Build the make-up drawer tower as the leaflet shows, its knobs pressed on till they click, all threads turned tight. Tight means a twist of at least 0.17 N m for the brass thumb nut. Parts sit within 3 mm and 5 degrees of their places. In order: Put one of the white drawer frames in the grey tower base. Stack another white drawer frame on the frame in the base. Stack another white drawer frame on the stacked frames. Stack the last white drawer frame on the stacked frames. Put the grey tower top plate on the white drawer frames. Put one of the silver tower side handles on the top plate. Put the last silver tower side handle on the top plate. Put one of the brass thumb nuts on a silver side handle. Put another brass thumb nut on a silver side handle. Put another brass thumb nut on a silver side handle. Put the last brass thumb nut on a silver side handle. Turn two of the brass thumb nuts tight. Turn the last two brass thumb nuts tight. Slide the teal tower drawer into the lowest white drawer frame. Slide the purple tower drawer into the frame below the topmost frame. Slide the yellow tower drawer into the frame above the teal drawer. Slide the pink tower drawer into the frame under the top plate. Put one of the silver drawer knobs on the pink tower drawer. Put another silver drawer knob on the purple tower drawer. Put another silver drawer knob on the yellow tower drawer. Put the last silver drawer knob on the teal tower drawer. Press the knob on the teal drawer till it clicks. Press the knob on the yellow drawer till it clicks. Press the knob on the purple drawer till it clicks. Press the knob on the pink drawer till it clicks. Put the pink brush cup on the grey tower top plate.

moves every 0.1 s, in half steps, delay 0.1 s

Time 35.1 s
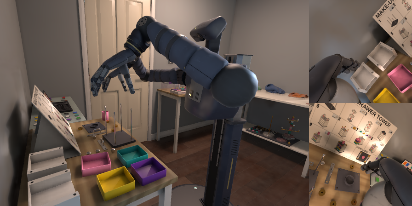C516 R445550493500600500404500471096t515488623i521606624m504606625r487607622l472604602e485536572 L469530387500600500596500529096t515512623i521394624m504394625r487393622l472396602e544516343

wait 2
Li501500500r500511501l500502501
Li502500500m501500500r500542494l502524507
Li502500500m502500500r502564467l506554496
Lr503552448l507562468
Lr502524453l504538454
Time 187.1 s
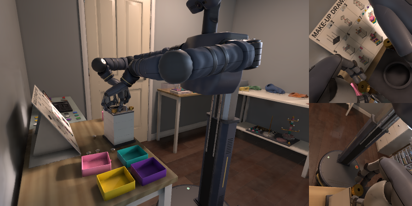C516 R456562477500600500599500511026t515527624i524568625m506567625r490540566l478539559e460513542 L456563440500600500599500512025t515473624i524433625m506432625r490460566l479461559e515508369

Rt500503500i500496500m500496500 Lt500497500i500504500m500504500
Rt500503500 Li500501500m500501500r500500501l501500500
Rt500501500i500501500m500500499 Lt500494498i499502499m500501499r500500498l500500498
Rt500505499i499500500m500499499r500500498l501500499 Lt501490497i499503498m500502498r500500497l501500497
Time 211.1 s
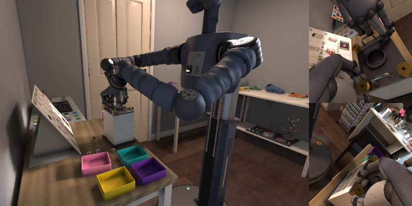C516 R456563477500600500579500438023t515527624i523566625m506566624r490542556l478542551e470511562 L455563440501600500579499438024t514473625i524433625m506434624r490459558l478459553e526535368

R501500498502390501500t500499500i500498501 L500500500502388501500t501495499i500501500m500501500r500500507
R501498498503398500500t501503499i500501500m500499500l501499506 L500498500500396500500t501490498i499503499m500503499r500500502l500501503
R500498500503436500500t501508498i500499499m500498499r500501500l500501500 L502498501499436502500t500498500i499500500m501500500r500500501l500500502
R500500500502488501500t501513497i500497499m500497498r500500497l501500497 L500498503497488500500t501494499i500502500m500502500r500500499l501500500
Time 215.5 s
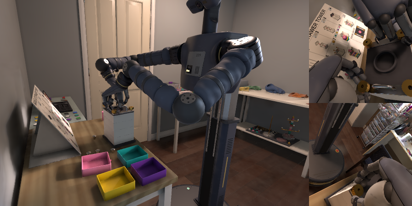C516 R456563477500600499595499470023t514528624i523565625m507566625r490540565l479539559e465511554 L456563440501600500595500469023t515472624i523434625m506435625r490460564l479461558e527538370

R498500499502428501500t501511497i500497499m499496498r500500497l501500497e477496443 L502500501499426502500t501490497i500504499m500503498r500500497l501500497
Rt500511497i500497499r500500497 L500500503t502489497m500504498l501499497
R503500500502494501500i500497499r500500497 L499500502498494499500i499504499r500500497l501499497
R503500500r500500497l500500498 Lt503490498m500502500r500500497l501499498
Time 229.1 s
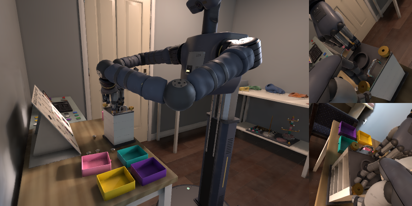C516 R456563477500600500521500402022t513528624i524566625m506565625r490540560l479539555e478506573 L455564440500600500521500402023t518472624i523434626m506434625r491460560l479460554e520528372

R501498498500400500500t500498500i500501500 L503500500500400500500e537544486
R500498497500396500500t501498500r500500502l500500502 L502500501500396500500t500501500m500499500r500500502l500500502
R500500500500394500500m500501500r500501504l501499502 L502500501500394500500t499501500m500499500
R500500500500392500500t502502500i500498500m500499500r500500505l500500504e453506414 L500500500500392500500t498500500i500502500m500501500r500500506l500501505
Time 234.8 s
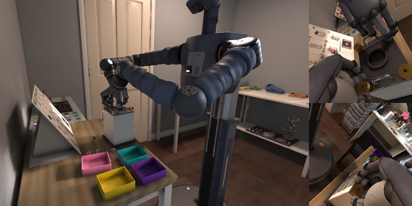C516 R456563477500600500576500435027t514526624i524567625m507568625r491539559l478540554e469510560 L455563440500600500576500435026t516474624i523432625m506434624r491460559l478460554e526532366

R500500500500428500500l500500502 L500500500500428500500t500501500m500498501r499499504l500500502
R498500499502424501500r500501503l500500502 L501500498500424500500r500500504
R500500500502424501500r500500502 L503500500500422500500r500500502e480512538
R500498500500426500500r500500502l500500502 L502500501500426500500r500500502l500500502
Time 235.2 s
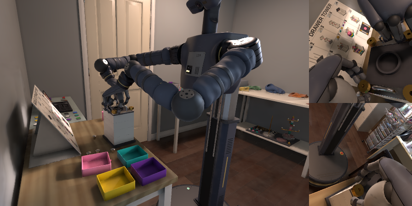C516 R456564477500600500597500476029t514525624i524569626m507569626r490540564l479538557e463510550 L456564439500600500597500476029t515475624i523431625m506431625r490459564l478460556e525535370

R500500500500452500500 L500500503500452500500r500500501
R500500500500482500500 L502500501498480499500
Rl500501501 Ll501500501
hold
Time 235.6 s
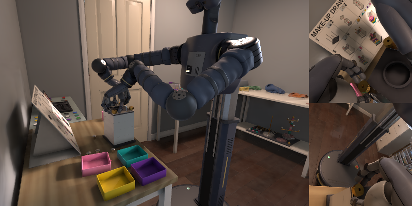C516 R456563477500600500599500512030t514525624i524569626m507569626r490540566l478538559e460511542 L456563439500600500599500512029t515475624i523431625m506431625r490460566l478460558e522537376

Rt501502501i500498500m500498500 L500500500500502500500t500499500i500502500m500502500l501501502
Rt501503500i500497499m500497499l501500500 Lt500497500i500501500l500501501
R503500500t500501501i500498500m500499500 Lt500499500l500501501
L499500502t500496499i500501500m500502499
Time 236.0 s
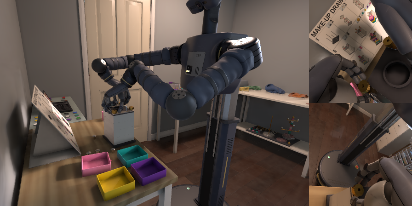C516 R456563477500600500599500512027t515526624i524568625m507567625r490540566l478539560e460511542 L456563439500600500599500512027t515474624i523432625m506432625r490460566l479461559e522537376

Lt499500500m501500500
R500500500 Lt500496500m500502500r500500499l500500499
Rt500505500i500496500m500496500 Lt501491498i500504499m500504499r500500497l501500497
Rt500507500i500494500m500495500 Lt501485496i499507498m499508497
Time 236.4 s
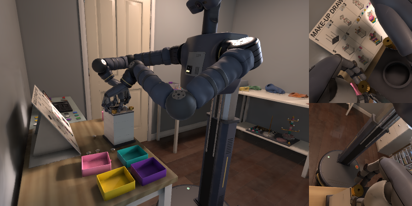C516 R457563477500600500599500511026t515526625i524567626m507567625r490540566l479539559e460511542 L456563440500600500599500512023t515472624i523433625m506434625r490460565l478461559e522537376

Rt500507500i500494500m500494500 Lt501483495i499507498m500508497r500500497l501499497
Rt500502499i500494500m500494500 Lt501483495i499507499m500507498r500500497l501500498
Rt500507498i499497499m500498499 Ll500500498
Rt501515496i499494498m499495497r500500498l500500499 Lt502483495i499507498r500500497l500500498
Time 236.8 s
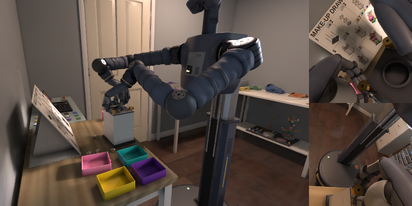C516 R457563477500600500599500511019t515528625i524561626m507563626r490540566l479539559e460511542 L456564440500600500599500512017t515469623i523436625m506438624r490460562l479460556e522537376

Rt502523493i498492497m499492496r500500497l500500497 L498500499l500500498
Rt502525492i498490497m499491496l501500497 Lr500499497l500499498
R500500500500502500500i498490496m500491496r500500497 L498500499500504500500l500499498
R500500500500528500500t502523492r500500497l501501497 L498500499500528500500
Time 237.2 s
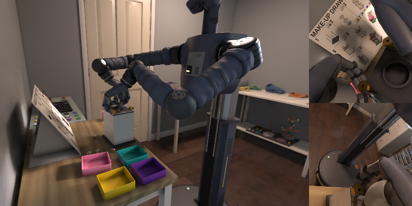C516 R456563477500600500599500511017t515530625i524561626m506562625r490540563l479539557e460511542 L456563440500600500599500511017t516469624i523437624m506438624r490459559l479460553e522537376

R500500500500556500500e514496540 L498500499500556500500t501482494r499499498l500499498
R501500498500572500500r500500497l500500498 L500500500500572500500
R501500498500576500500t505522493m499490496r500501497l500500498 L500500500500578500500
R501498498498578499500 L499500502502578501500t498485495m500504498r500498499
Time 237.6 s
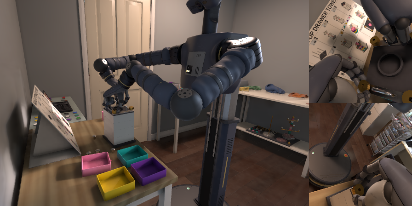C516 R456564477500600500596500471016t512531625i524561625m507563625r490540560l479540554e463510549 L456564439500600499596499471017t517469624i523436625m506439624r490458556l478459551e525535370

R501498498498574499500t505518495i498492498m499491497r500500498e532490559 L499500502502574501500t498488497i500506499m500503499r500499499
R500498497500548500500t502507498i499497499m500497499r500499500 L500498503502548501500t499495499i500502500m500501500r500499500
Rt500499500i500501500m501501500r500499502l500500501 Lt500501500i500499500m500499500r500501500
R498500499499504502500t500498500i500502500m501502500 L502500501501504498500t500502500i500498500m500497500
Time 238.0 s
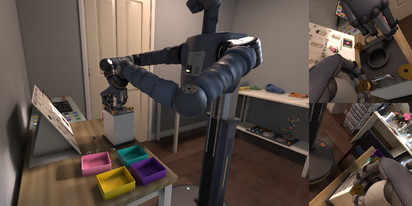C516 R457563477500600501575500434017t511530625i524561625m506563626r490540558l479540553e468509560 L455563440500600500576500435018t517470624i523436625m506438624r490457556l478459551e526531366

Rt501497500i500503500m500503500r500500501 Lt500503500i500496500m500497500r500501500
Rt501497500i500504500m500504500 Lm500497500
Rt502495500i500506500m500505500r500500502l500500502 Li500501500
Rt502497500i500506500m500503500r500501504l500499504 Lt499502500i500501500m500497500r500502503l501502502
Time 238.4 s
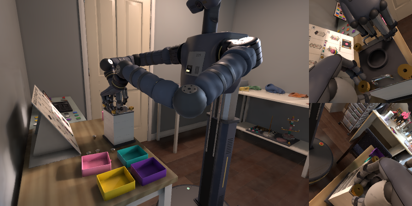C516 R456563477500600500575500434025t512526625i524565625m507567626r491540560l479540554e469509561 L455563440500600500575500434025t517473624i523432625m506435624r490458556l478459551e526531366

Ri500503500r500500504 Li500499500m500497501r500501506l500502505
Rt502500500r499501503l500500504 Lt499502500m500497501r500501505l500501504
R500500500500496500500r500500502l501500502 L500500500500496500500t499501500r500500503l500500506
R502500501500472500500r500500502 L500500500500472500500r500500502l501500504
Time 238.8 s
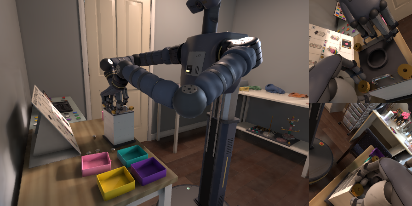C516 R456564477500600500575500434030t514524625i524569625m506570626r490540564l478539558e469509561 L455563440500600500575500434028t516475624i523431625m506432625r490460561l478460555e526531366

R500500500500442500500 L501500498500444500500r500500502l501500504
R501498498500426500500 L503500500499428502500r500500502
R500498497500424500500e467500435 L501500498499424502500r500500502l500500501
R500500500500424500500 L500500500500424500500r500500502e478512537
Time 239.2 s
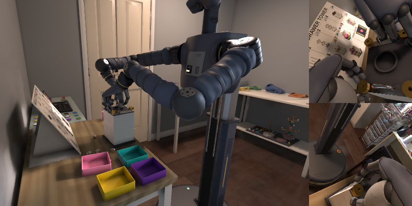C516 R456563477500600499595500470030t515524625i524569625m506570626r490540566l479539559e465511553 L456563439500600500595500469029t516475624i523431625m506431625r490460564l479461559e526534368

R500500500503428500500 L502500501500426500500r500500502
R500500500503452500500 L502498501500452500500
R500500500 L502500501498480499500
hold
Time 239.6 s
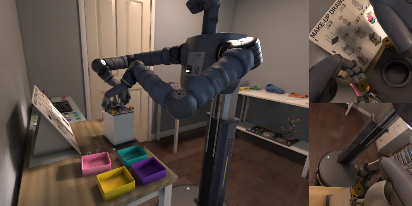C516 R456563477500600500599500512030t515524625i524569625m506570626r490540566l479539559e460510542 L456563439500600501599500511029t516475624i523431625m506431625r490460566l479461560e522536375

hold
Rt500502500m500499500 Lt499499500i500502500m500501500
Rt500507499i499497500m500497499r500500499 Lt500496499i500501500m500502499
Rt500502500i499498500m500498500r499500500 L497500500t500499500m500501500
R502500501m500499500 Lt500495499i500501500m500502499r500500499
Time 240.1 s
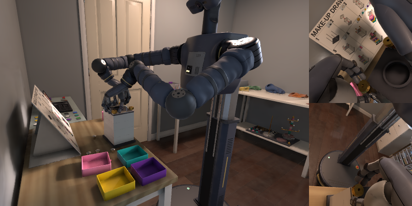C516 R456563477500600500599500512027t515526625i524569625m506568625r490540566l479539559e460510542 L456564439500600500599500512027t515474624i523432625m506432625r490460566l479461560e522536376

Rt500498500r500500501 Lt501489498i500504499m500505499r500500497l500500498
Lt500499500i501500500m501500500r500499500l501500500
Rt500504500i500496500m500496500 Lt501495499i500502500m500502500r500500499l500500499
Rt500505500i500495500m500495500 Lt501487496i499505499m500504498r500499498l500500498
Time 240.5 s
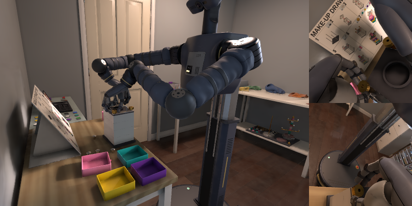C516 R457563477500600500599500512026t515526625i523567625m506567625r490540566l479539559e460510542 L456564440500600500599500512021t515471624i523434624m506435624r490460564l479461558e522536376

Rt500505500i500495500m500495500 Lt503476491i498511497m499510496r500500497l500500497
Rt500500499i500495500 Lt503475491i499510497m500510496r500500497
Ri500494500m500500499 Lt503474491i499512497m500509497r500500497l501499498
Rt500506498i500498499m500497498 Li499512496m500509497l501499498
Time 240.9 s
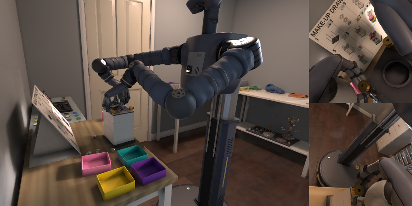C516 R457563477500600500599500511020t515528625i523562626m507564626r490540566l479539559e460510542 L456564440500600500599500512017t515469623i523436624m506438623r490460562l479461556e522536376

Rt501519495i499494497m499492497r500500498l500500499 Lt504474490i498513496m499510497r500500497l501499498
Rt502525492i498491496m499489496r500500497l500500497 Lr500499497l500500498
Rt502523493l501500497 Ll500500498
Rr500500497
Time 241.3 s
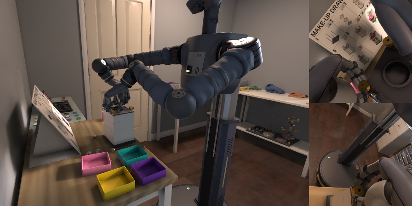C516 R456564477500600500599500511017t515530624i524561625m506562625r490540565l479539558e460510542 L456564439500600500599500512016t514469623i524437625m506439624r490459559l479460554e522536376

Rt502523493i499490497r500500497l501501498 Lr499499498l500499498
Rt502523492m500490496l500500498
Rt502525491i498489496m500489495r500500497l500500498
R501500498500502500500t503529489i497487495m500487494r500500497l500500498 L500500500500502500500
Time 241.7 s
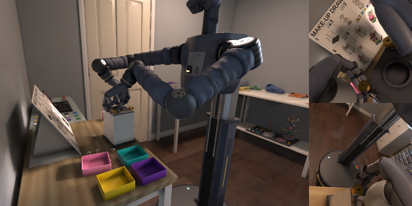C516 R456563477500600500599500511016t515530624i524561625m506562625r490540561l479539555e460510542 L456564439500600500599500512016t514469624i523437625m505439624r490458556l478459551e522536376

R500500500500518500500t503530488i497486495m500486494l500501498 L500500500502518501500
R500500500500534500500r500501498l500501498 L498500499502536501500
R500500500500530500500 L500500500500530500500
L499500502
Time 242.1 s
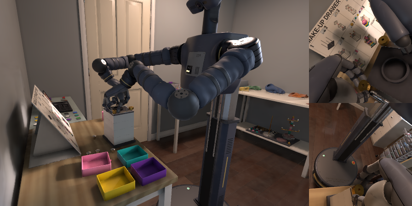C516 R456563477500600501600500496016t513531624i523560625m507563625r491540558l479540552e461511545 L456564439500600500600500496015t517469624i523436625m505440624r490458556l478459551e523536373

Rt506530488r499501499l500501499 Lt501476491m501506497r500499499
Lt501474489i498514495m500507496
R500500497499502502500 L499500502502504501500
R500500497499518502500t507530488r500501499l500501499 L500500503500520500500
R500500497500536500500 L499500502500536500500m500507497
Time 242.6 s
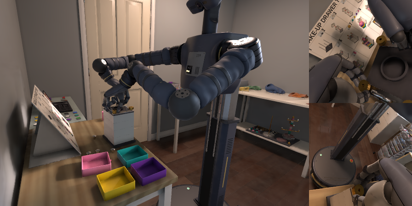C516 R456563477500600500600500493016t513531624i523560625m507563625r490541557l478541551e461511546 L456564439500600500600500493016t517469624i523436625m505440623r490457556l478459551e524535372

R500500497498530499500 L499498502500530500500
Lt499475490i499515495m501507497
hold
hold
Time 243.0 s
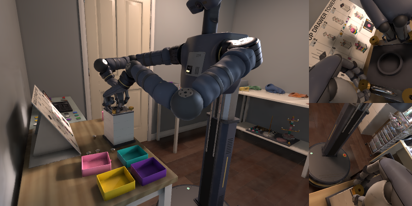C516 R457563477500600500597500476016t512531624i524560625m507563625r490542556l478542550e463511550 L456564439500600499597500476015t518468623i523435625m505440623r490457555l478459551e525534369

R500500497500520500500t509530488r500501499e506492515 L500500503503516500500
R498500499500538500500 L500500503503530500500t497475490
R498500499500530500500 L502498504500524500500
hold
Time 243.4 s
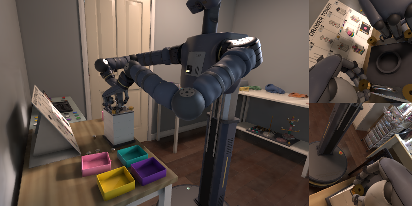C516 R457563477501600500593500463016t513531624i524560625m507563625r490543556l478542550e464510553 L455564439500600500594500466015t518467623i524435625m506440624r490457555l478459551e526534368

R498500499499504502500
L502500504
hold
R498500499500504500500t510530487m498485493 L502500504501504498500t497476491i497516495
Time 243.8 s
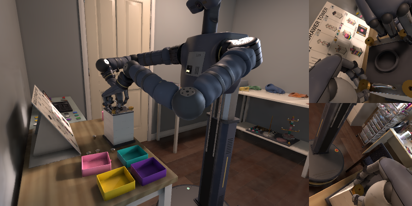C516 R457563477500600500591500458016t513531624i524560625m507563625r490543556l478542550e465510554 L455564439500600500593500463015t517467623i524435625m506440624r490457555l478459551e526533367

R498500499500520500500 L502500504501516498500
R498500499500536500500 L502500504500528500500
R498500499500528500500t508529488i497485494 L502498504500522500500
R498498499499512502500 Lt496476490
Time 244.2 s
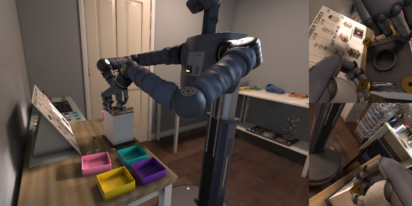C516 R457564477501600500585499447015t515532624i524561626m505563625r490543556l478542550e467510557 L455564439500600500589500454015t517467624i524435625m506440624r490457555l478459551e526533366

hold
R498500499
R498500499500504500500 L503500505502504501500
R498500499500522500500 L503500505500510500500
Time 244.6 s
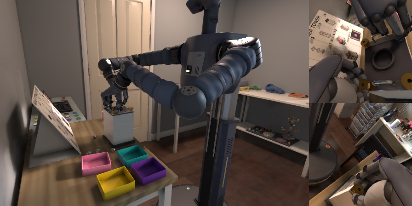C516 R457564477500600500582500443015t514531624i524561625m505563625r490543556l478542550e467510558 L455563439500600500587500451015t516467623i524435625m505439624r490457555l478459551e526532366

R498500499500538500500 L503500505501516498500e498490496
R498498499499530502500 L503500505
L503500505500506500500
hold
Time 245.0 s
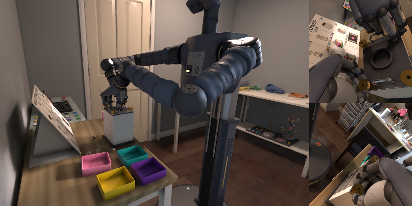C516 R457564477501600500571499429015t514531624i524561625m505563625r490543556l478542550e470509562 L455563439500600500584500445015t515467623i524435625m505439624r490457555l478459551e526531365

hold
R498500499500482500500 L505500504501510498500
R498500499500466500500 L505500504501516498500
R497500498502472501500 L503500505501514498500
